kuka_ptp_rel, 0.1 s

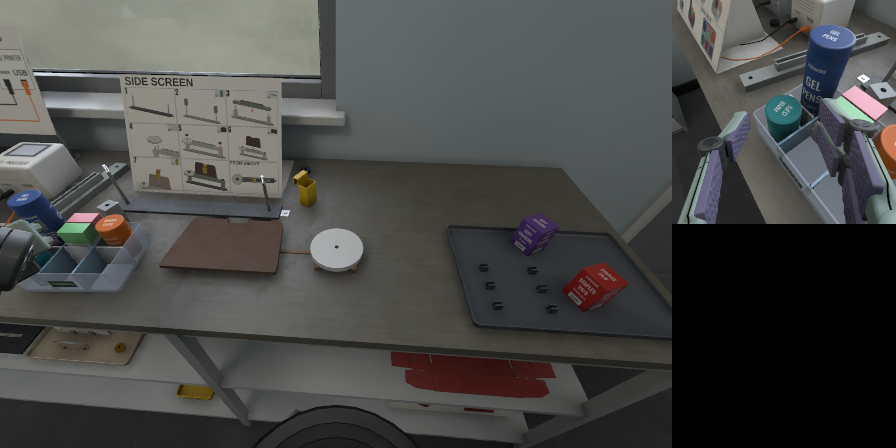R joints -116 80 72 116 135 72 -50, 566 544 136, 51 67 -54, 79 -61 0, 63. Torso joints 555. Base. Head 0 44. Camera 238 0 509, 72 0 -69, 0 -100 0

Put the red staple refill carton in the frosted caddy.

PTP_REL {A1 -0.76, A2 0.10, A3 -0.10, A4 2.83, A5 -1.95, A6 -0.33, A7 0.53}
GRIP(66.6)
